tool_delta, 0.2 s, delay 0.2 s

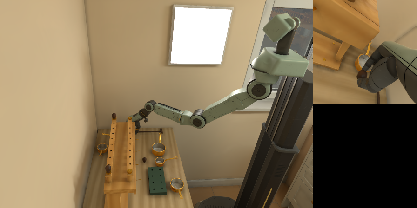R -119 1030 1332, 0 100 0, -99 0 16, 11, tips 20 35 148, 21 77 150, 8 54 76, -13 51 68. Base. Camera 1147, 3 51 86, 100 -5 0

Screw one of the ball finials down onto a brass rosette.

R500500467500500500489t501507499i501493498m500500499r500500500 B500500500
